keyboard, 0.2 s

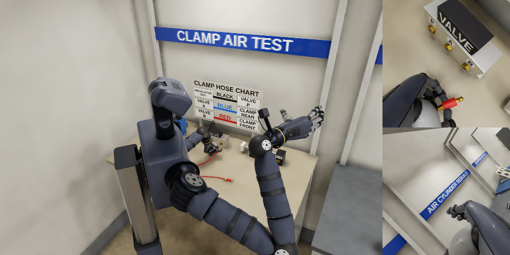R 335 502 833, 36 3 93, 91 -20 -35, 96, tips 15 -12 123, 21 106 124, 4 106 125, -13 107 122, -28 104 102. L 96 1112 1398, 72 67 -18, 43 -63 -65, 3, tips 19 -32 106, 19 -56 108, 6 -45 62, -10 -43 56, -22 -42 51. Base. Camera 1150, -4 54 84, 100 8 0

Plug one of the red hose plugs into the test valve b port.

L> f6 w23 k3 q11 l3 x3 thumb 0 -1 -1 middle 0 0 1
